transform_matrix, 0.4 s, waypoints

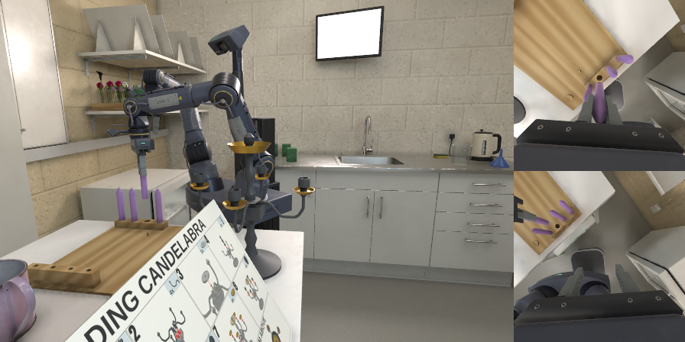R 298 -195 1243, 13 0 -99, -1 -100 0, 60. L 444 7 1117, 0 0 -100, -26 -97 0, 20. Base. Camera 904 1024 1330, -70 -69 -20, -70 72 -1
right matrix: 0.992 -0.014 0.129 0.298 -0.014 -1.000 -0.002 -0.195 0.129 0.000 -0.992 1.243; gripper: 0.060
left matrix: 0.965 -0.262 0.002 0.444 -0.262 -0.965 0.002 0.007 0.001 -0.002 -1.000 1.117; gripper: 0.020
base: 0.000 0.000 0.000

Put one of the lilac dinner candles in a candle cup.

right matrix: 0.991 -0.014 0.130 0.298 -0.014 -1.000 0.001 -0.195 0.130 -0.003 -0.992 1.242
left matrix: 1.000 -0.021 -0.007 0.445 -0.021 -1.000 0.002 0.057 -0.007 -0.002 -1.000 1.196; gripper: 0.000
base: 0.000 -0.001 0.000
